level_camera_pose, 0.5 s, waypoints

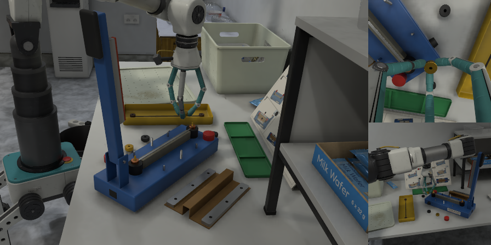R 19 480 1002, 0 100 0, 20 0 98, 18, tips 0 -14 199, 15 9 199, -13 8 199. Base. Camera 1282, 2 45 89, 100 -4 0
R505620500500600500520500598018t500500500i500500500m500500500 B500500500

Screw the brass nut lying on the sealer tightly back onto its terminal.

R509614494500600500482500598004t500511497i485491494m514491494
